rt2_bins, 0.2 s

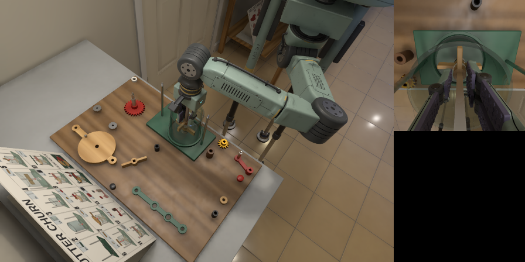R 588 -269 112, 0 0 -100, -29 -96 0, 22. Base. Camera 1068 -128 807, -54 -11 -84, -36 93 11

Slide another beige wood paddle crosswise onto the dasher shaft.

0 128 128 128 128 128 128 187 128 128 128
